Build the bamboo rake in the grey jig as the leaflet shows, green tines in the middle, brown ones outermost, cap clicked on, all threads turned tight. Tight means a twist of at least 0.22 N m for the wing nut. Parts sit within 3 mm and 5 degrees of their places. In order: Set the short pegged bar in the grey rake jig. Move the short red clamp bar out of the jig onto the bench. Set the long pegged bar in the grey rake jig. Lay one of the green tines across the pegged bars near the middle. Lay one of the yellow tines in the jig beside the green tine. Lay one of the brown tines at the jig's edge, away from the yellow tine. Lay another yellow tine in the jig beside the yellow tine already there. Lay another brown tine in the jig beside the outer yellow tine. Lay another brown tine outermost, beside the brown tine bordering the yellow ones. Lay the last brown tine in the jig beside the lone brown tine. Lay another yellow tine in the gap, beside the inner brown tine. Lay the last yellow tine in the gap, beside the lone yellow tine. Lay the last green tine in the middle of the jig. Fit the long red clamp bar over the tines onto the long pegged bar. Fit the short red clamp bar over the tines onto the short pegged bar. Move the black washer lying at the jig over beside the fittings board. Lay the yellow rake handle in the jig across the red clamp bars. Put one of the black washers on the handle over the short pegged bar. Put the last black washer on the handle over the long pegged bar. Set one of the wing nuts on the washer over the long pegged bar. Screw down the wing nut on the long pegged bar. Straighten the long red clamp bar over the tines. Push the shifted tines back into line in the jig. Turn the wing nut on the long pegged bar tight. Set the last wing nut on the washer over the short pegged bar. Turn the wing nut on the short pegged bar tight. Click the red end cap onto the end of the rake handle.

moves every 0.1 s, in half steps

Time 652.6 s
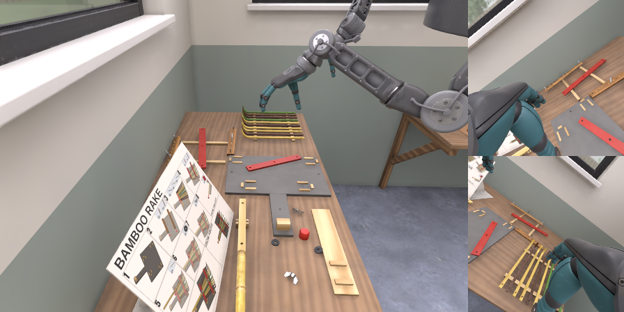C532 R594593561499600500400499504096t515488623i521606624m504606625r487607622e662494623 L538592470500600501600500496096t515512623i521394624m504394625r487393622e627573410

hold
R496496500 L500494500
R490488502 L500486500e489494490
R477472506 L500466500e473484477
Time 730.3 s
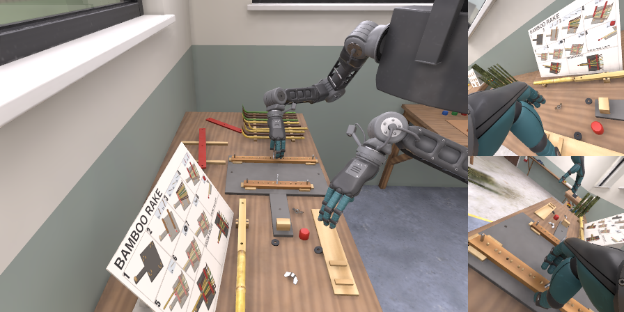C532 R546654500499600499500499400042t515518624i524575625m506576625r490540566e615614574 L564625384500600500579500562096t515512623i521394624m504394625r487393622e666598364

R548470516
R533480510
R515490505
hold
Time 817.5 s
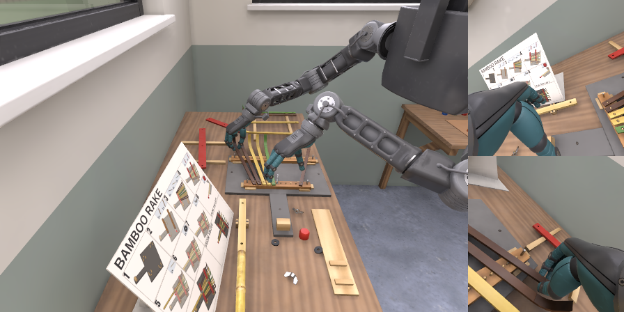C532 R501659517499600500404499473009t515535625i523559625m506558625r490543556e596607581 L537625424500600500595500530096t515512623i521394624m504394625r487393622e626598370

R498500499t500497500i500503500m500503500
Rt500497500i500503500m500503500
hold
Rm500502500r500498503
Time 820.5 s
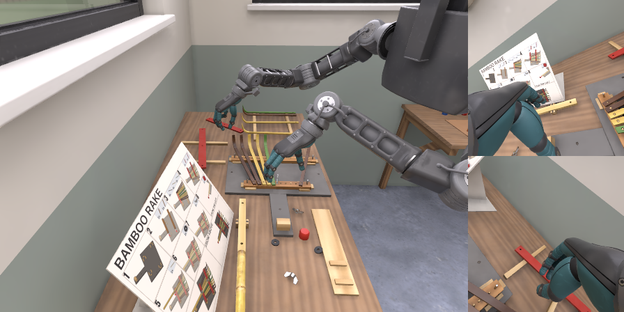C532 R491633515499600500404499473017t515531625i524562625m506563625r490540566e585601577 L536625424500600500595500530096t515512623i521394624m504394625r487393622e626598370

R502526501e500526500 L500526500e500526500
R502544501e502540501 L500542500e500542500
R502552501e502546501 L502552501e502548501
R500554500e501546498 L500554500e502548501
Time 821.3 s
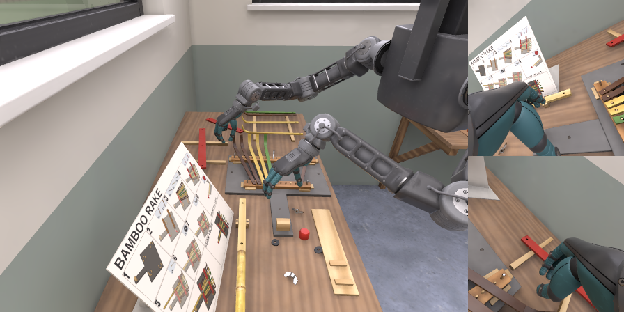C532 R491648515500600500404500473017t515531625i524562625m506563625r490540566e585616577 L537640424500600500595500530096t515512623i521394624m504394625r487393622e626613370

hold
hold
hold
R501490503i500501500
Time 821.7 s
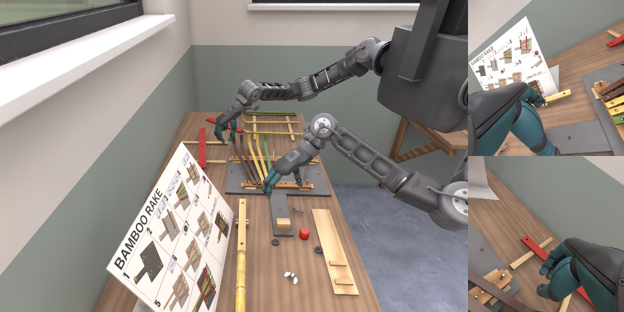C532 R491648515499600500404499473017t515531625i524562625m506563625r490540566e585616577 L537640424500600500595500530096t515512623i521394624m504394625r487393622e626613370

R502476510500496500500
R508468533500488500500
R516472557500478500500
R526484590500468500500
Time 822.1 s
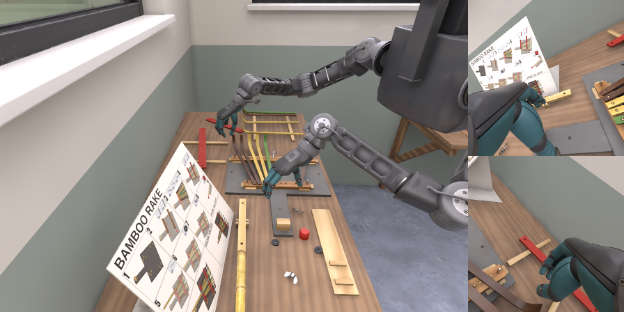C532 R493643521499600500406499466017t515531625i524563625m506563625r490540566e587612583 L536640424500600500595500530096t515512623i521394624m504394625r487393622e626613370

R533494611501462498500
R537500626501456498500
R537500631498454499500
R537500634498454499500e556440562
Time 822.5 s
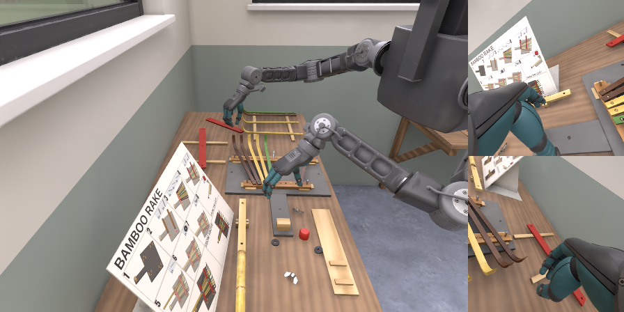C532 R500642546500600500420500440017t515531625i524563625m506563625r490540566e599599601 L537640424500600501595500530096t515512623i521394624m504394625r487393622e626613370

R537500631500452500500e548460542
R537500629500452500500
R537500631501452498500
R538500632501452498500
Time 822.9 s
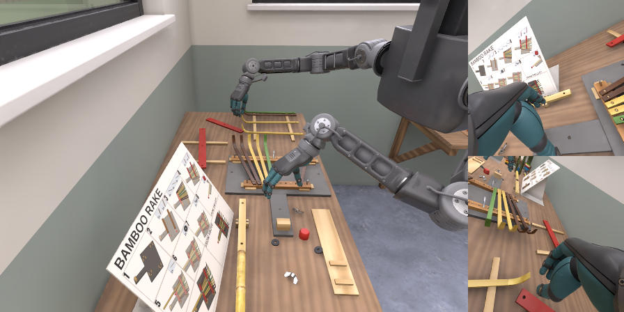C532 R508642572499600500444500417017t515531625i524563625m506563625r490540566e607593608 L537640424500600500595500530096t515512623i521394624m504394625r487393622e626613370

R538500632501452498500
R538502632501452498500
R537504629501452498500
R534516623501454498500
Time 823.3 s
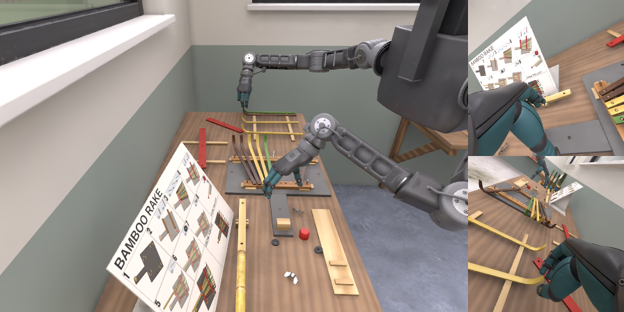C532 R516642599499600500475499403017t515531625i524563625m506563625r490540566e606591608 L537640424500600500595500530096t515512623i521394624m504394625r487393622e626613370

R530532608501460498500
R522558572503474499500
R511574530503486499500
R505568507
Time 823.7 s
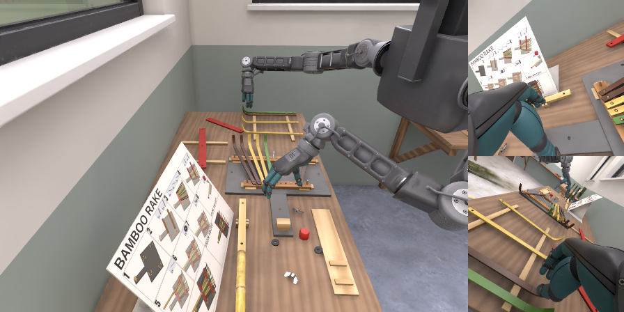C532 R521652615499600500494499400017t515531625i524563625m506563625r490540566e598593604 L536640424500600500595500530096t515512623i521394624m504394625r487393622e626613370

R500544500
R499520502
hold
R501502498
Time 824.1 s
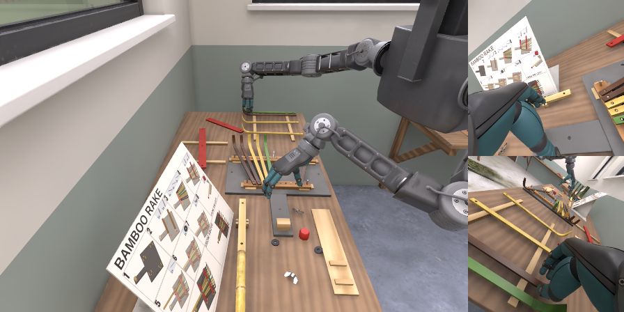C532 R521657616499600500495500400017t515531625i524563625m506563625r490540566e596595602 L536640424500600500595500530096t515512623i521394624m504394625r487393622e626613370

hold
hold
R499510502
R499520502
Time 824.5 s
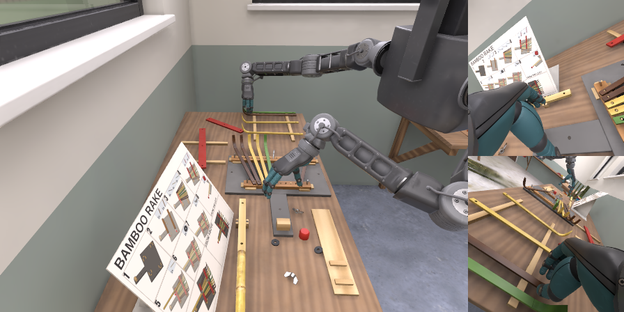C532 R521658615499600500495500400017t515531625i524563625m506563625r490540566e596596601 L537640424500600500595500530096t515512623i521394624m504394625r487393622e626613370

R499526497499500497500
R499522497
R498514499
hold
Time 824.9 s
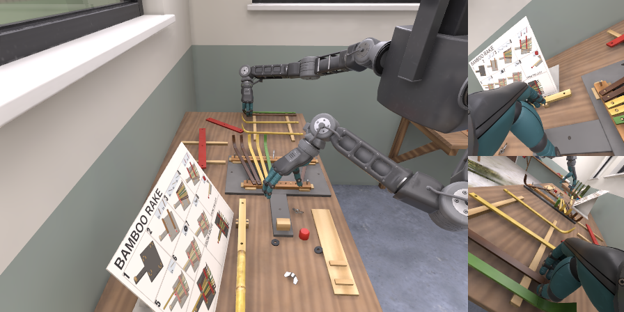C532 R521663615501600500495500400017t515531625i524563625m506563625r490540566e594597599 L536640424500600500595500530096t515512623i521394624m504394625r487393622e626613370

hold
Rt500506500i500495500m500495500
hold
Rt500506500i500495500m500495500
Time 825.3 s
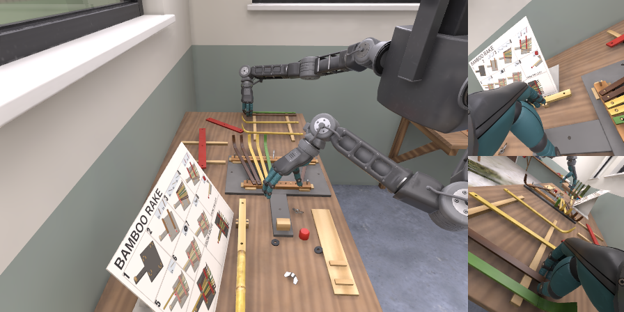C532 R521663615501600500495500400011t515534625i524560626m506560626r490540566e594597599 L537640424500600500595500530096t515512623i521394624m504394625r487393622e626613370

Rt500502499i500499499m500499499
Rt500508497i499497499m500497498r500500499
Rt501514495i499494498m500494497r500500497
Rt501517494i499492498m500492497
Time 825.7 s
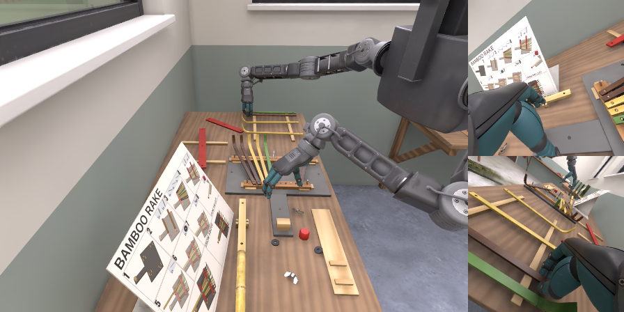C532 R521663615501600500495500400009t515536624i524559625m506559625r490541564e594597599 L537640424500600500595500530096t515512623i521394624m504394625r487393622e626613370

Ri499492497r500500497
Rr500500497
hold
Rr500501497
